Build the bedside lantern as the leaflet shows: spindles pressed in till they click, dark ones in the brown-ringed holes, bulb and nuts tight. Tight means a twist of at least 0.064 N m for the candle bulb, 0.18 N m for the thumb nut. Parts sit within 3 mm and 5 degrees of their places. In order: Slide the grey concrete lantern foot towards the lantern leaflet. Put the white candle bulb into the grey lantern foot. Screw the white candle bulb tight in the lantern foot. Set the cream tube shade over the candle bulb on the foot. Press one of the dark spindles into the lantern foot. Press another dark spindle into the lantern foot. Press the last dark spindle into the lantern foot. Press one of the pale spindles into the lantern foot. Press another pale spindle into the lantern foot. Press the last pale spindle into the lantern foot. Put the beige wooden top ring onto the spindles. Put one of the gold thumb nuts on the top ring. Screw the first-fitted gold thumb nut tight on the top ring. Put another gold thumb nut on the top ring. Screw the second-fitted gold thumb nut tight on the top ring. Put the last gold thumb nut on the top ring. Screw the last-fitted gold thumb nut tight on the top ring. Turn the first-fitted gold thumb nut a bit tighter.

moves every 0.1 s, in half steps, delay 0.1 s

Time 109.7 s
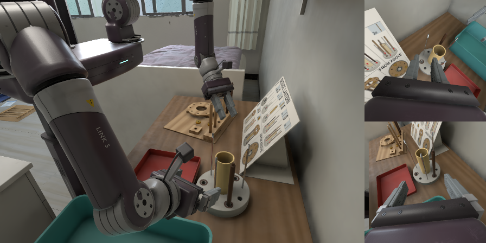C531 R505592335548557567581500442094e444508328 L536583400529564428407500462032e507479444

L512478609500472500500
L512480609501470502500
L512482609503468501500
L513484611502468499500
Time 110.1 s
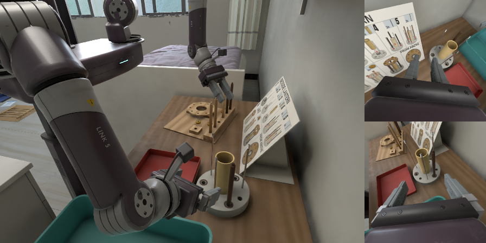C531 R505592335547557567581500442094e444508328 L538579423543563436417499444032e504474460

L511488612502468499500
L511492612500466500500
L512498614500466500500
L512504614503466501500
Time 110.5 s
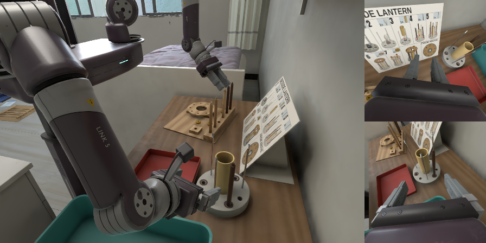C531 R505592335548557567581500442094e444508328 L541576447557563447432500426032e499471475

L511512612503468501500
L511520612502468499500
L510528610500470500500
L511534608501472502500
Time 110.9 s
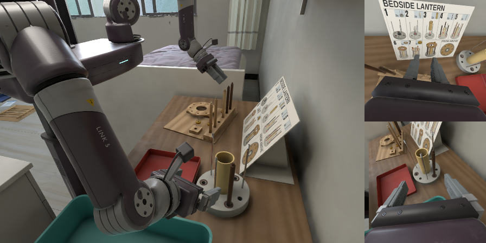C531 R505592335548557567581500442094e444508328 L544579470567563462451500413032e495474487

L514542604503474501500
L516546599503476501500
L517548587502480499500
L521548572502484499500
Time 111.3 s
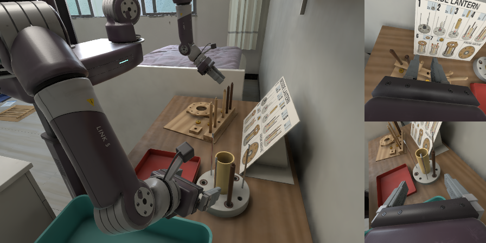C531 R505592335548557567581500442094e444508328 L547588492573564474467499406032e494483498

L523546549
L524538526
L514522511
hold
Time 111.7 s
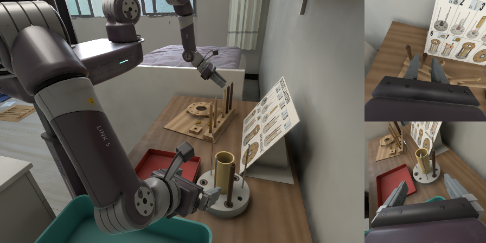C531 R505592335548557567581500442094e444508328 L553597503574564479473499404032e495494502

hold
hold
L498498501
hold
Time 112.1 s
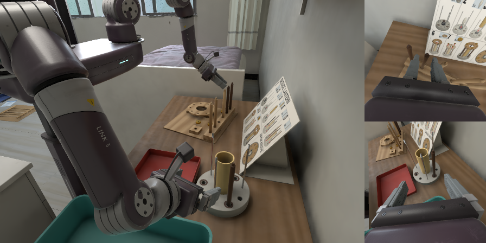C531 R505592335548557567581500442094e444508328 L553598503574564480474500403032e496495502

L499498498
hold
hold
hold
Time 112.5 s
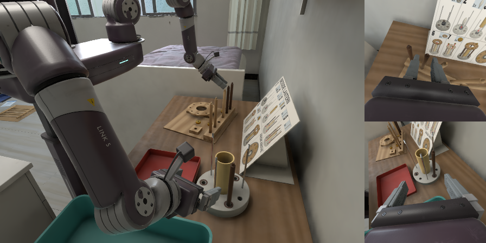C531 R505592335547557567581500442094e444508328 L554599503574564480474500403032e496495502

L516514492500500500494
L533530485
L533530485
L522520490
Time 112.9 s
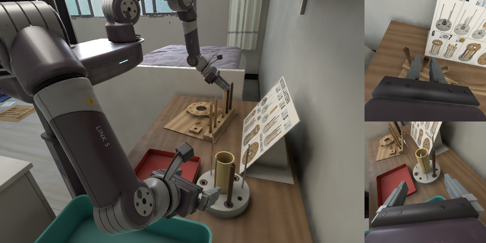C531 R505592335548557567581500442094e444508328 L558603501574564480474500404026e499499501

L511508495
hold
hold
L497496499500500500474
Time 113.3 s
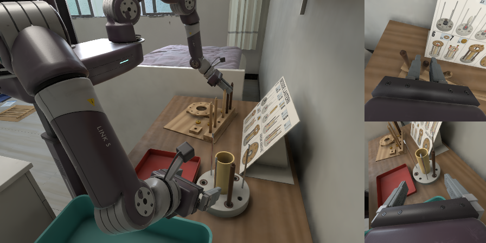C531 R505592335548557567581500442094e444508328 L561605500574564480474500403026e501502499

L497498499
hold
hold
hold
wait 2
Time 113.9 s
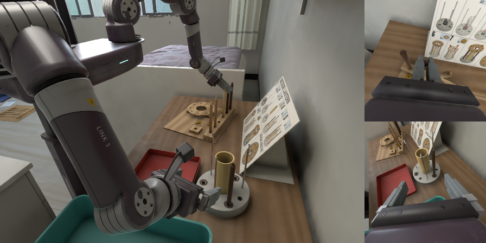C531 R505592335548557567581500442094e444508328 L561605500574564480474500403013e501502499

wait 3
L496480500
L496462500
L497444499
L499436494
L508448461497506499500
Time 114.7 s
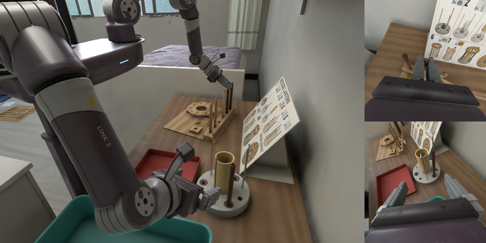C531 R505592335547557567581500442094e444508328 L560598500574564480474500403013e500496499

L516470426497514499500
L520490402500518500500
L516500389500520500500
L507504384500522500500
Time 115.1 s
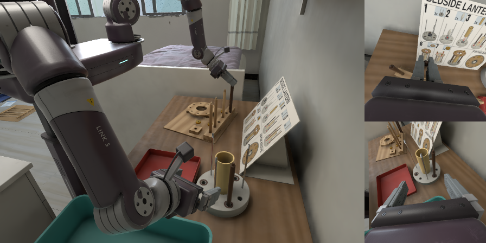C531 R505592335548557567581500442094e444508328 L563591487572564474467500406013e503489491

L497504382499522498500
L488504382499522498500
L482502382500522500500
L476502383498524501500
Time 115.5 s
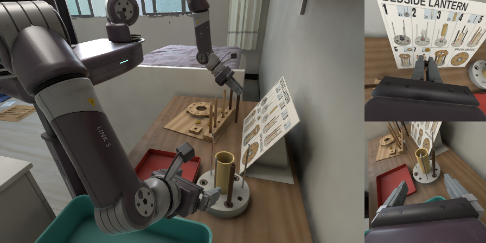C531 R505592335547557567581500442094e444508328 L564593462568564464453500412013e508489478

L470502386498524501500
L464500387499526498500
L461498386499526498500
L459496386498526501500
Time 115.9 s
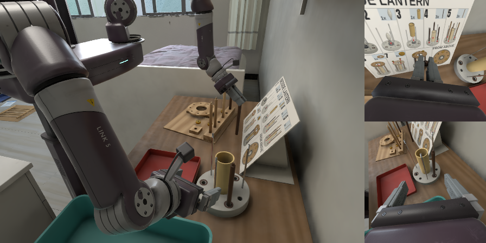C531 R505592335547557567581500442094e444508328 L558594437560565453438500421013e509489464

L458496387498526501500
L457496390498528501500
L458496389500528500500
L463494389499528498500
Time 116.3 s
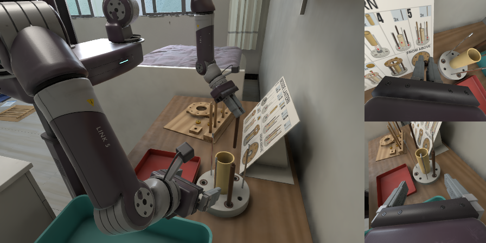C531 R505592335548557567581500442094e444508328 L550593413550565442425500434013e509488449

L467492387497526499500
L475492392498524501500
L483498404500520500500
L489510426500514500500
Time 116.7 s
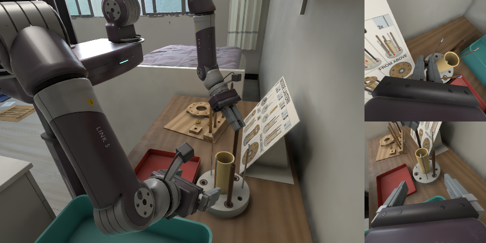C531 R505592335548557567581500442094e444508328 L544592390538565434414500449013e506488434

L496520449498510501500
L499514474
L499504494
L498498501499500498500
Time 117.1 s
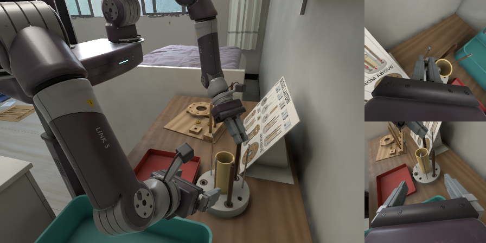C531 R505592335548557567581500442094e444508328 L543596377533565431410499456013e506492427

hold
hold
hold
hold
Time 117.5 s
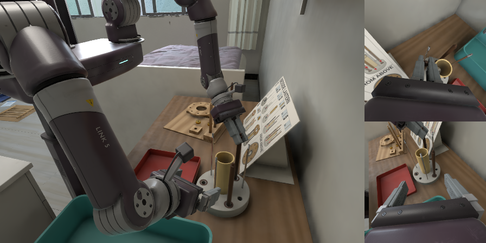C531 R505592335548557567581500442094e444508328 L542596377533564431410500456013e505493427

L501498502
L502498504
hold
hold
hold
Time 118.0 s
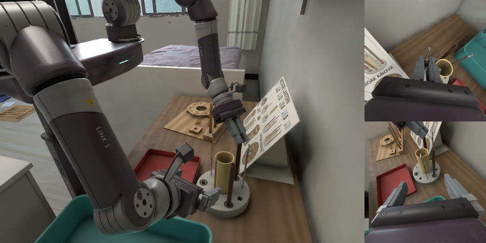C531 R505592335548557567581500442094e444508328 L543596378533564431410500456013e506493427

L498500501
L499504503
L497508504
L497510504
L496512502
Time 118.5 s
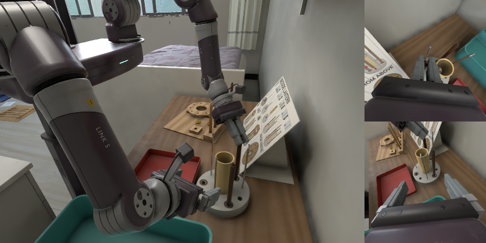C531 R505592335548557567581500442094e444508328 L543597378533564431410500456013e506494427

L498512501
L498508501501500502500
hold
hold
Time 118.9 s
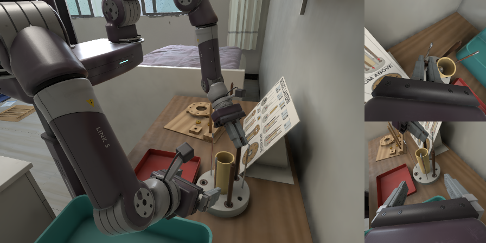C531 R505592335548557567581500442094e444508328 L543600378533565431410499456013e506496427

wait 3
L496498502
hold
hold
L496508502
L496518502
L496520502
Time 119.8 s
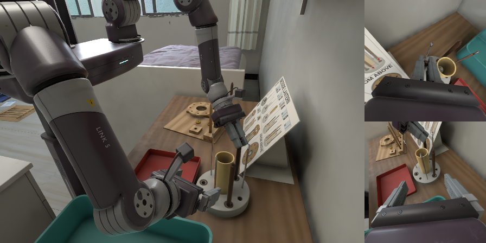C531 R505592335548557567581500442094e444508328 L543600378533564431410500456013e506497427

L496520502
L495522503
hold
hold
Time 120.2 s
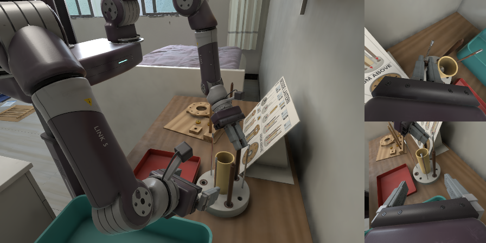C531 R505592335548557567581500442094e444508328 L543602378534563430410500456013e507499427

hold
L495508503
L495496503
L496494502
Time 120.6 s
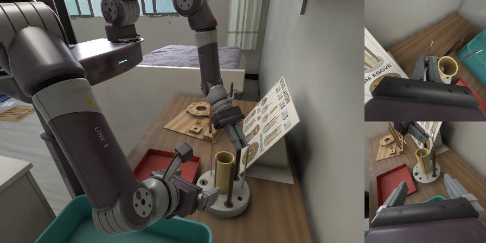C531 R505592335548557567581500442094e444508328 L543602378534563430410500456013e507499427

hold
hold
hold
hold
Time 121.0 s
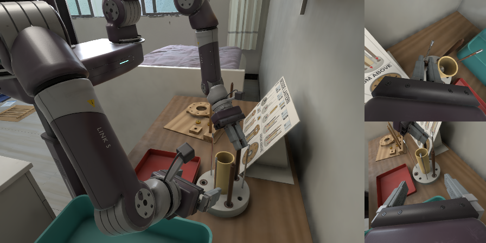C531 R505592335548557567581500442094e444508328 L543602378533564431410500456013e506498427

L496496502501500502515
hold
hold
L496500502
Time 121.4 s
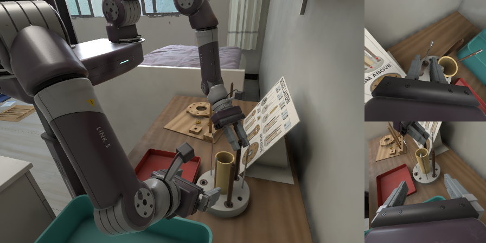C531 R505592335548557567581500442094e444508328 L543601378533564431410500456028e506498427

hold
hold
hold
hold
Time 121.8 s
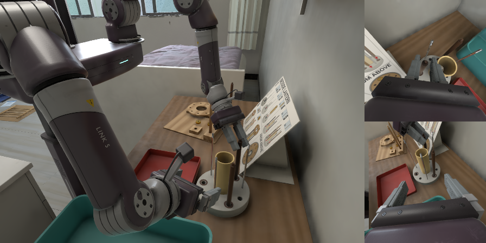C531 R505592335548557567581500442094e444508328 L543602378533565431410499456028e506498427

L491474528500496500500
L485452556500490500505
L481452582500484500500
L482466597500480500500
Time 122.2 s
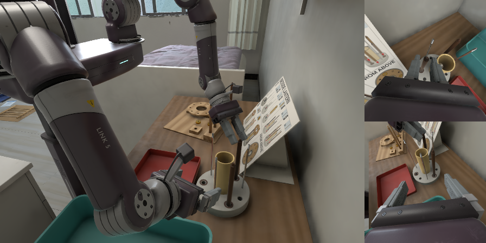C531 R505592335547557567582500442094e444508328 L541597383535565432412499453033e506492430

L486480606503476501500
L491486608503474501500e479482563
L496490608501470502500
L499490611501468502500
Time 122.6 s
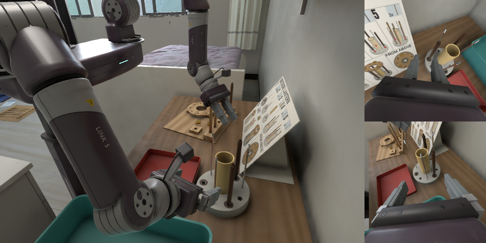C531 R505592335548557567581500442094e444508328 L539591405546565440420500439033e503485443

L507490614503466501500
L516492614503464501500
L524492612501464502500
L530490610501464502500
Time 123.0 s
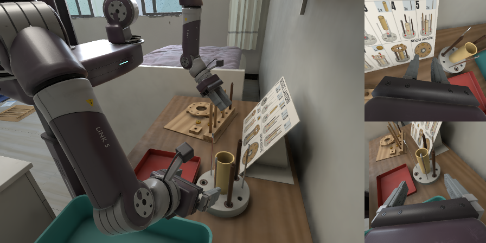C531 R505592335548557567581500442094e444508328 L540589428558566453437500422033e501483456

L534490610502464499500
L536492609502464499500
L536494609503466501500
L536494609503468501500
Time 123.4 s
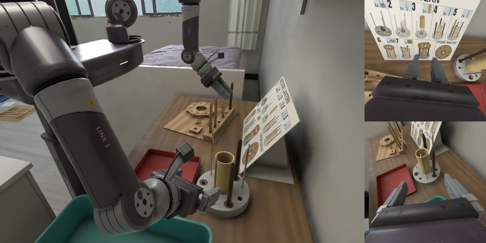C531 R505592335548557567581500442094e444508328 L548588451568566469459499409033e499481468

L534494610503468501500
L530498610501468502500
L524504611501470502500
L518508613503472501500
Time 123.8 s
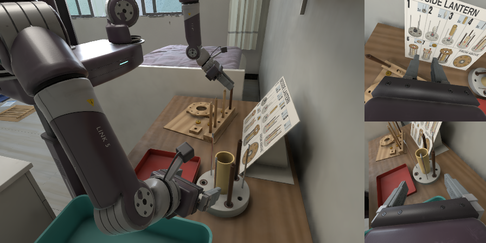C531 R505592335548557567581500442094e444508328 L555587474572567485480499402033e499481478

L509514613503472501500
L504518611500472500500
L500524602500474500500
L499528587503478501500
